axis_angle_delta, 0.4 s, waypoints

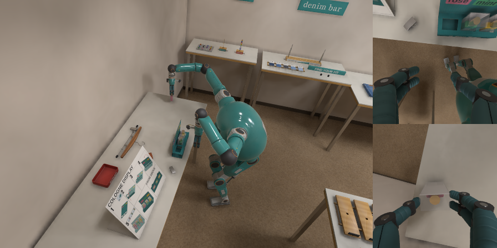R 494 -498 105, -1 0 -100, 2 100 0, 53, tips 0 -36 145, 12 35 147, -12 35 147. L 354 252 213, 0 0 -100, -30 -95 0, 61, tips 0 40 146, 12 -38 147, -12 -38 147. Base. Camera 581 1285 1307, -10 -74 -67, -99 9 6

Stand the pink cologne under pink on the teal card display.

right position: -0.2 2.8 5.3; rotation: 0.02 0.06 1.00 7.1; gripper: 3.9; thumb: 0.0 1.1 -0.2; index: 0.0 -0.9 -0.1; middle: 0.0 -0.9 -0.1
left position: -2.0 5.6 -0.6; rotation: 0.00 0.00 1.00 8.3; gripper: 6.2; thumb: 0.0 0.0 0.0; index: 0.0 0.0 0.0; middle: 0.0 0.0 0.0
base: 0.0 0.0 0.0
